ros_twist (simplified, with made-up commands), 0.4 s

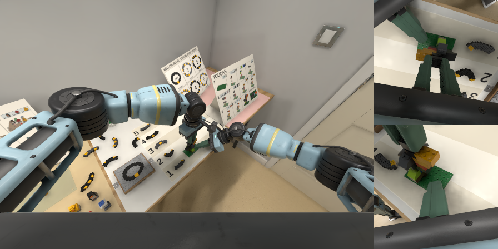R 516 -63 19, 4 80 -60, 100 -5 0, 0. L 505 -23 89, 0 1 -100, -70 71 0, 14. Base. Head 0 48. Camera 145 0 593, 67 0 -74, 0 -100 0

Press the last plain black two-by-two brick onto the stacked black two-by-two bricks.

right_twist: {linear: {x: 0.000, y: 0.000, z: 0.000}, angular: {x: 0.00, y: 0.00, z: 0.00}}
right_gripper: {position: 0.001}
left_twist: {linear: {x: 0.005, y: -0.002, z: -0.008}, angular: {x: 0.00, y: 0.00, z: 0.00}}
left_gripper: {position: 0.000}
cmd_vel: {linear: {x: 0.000, y: 0.000}, angular: {z: 0.000}}
head: {pan: 0.00, tilt: 0.00}
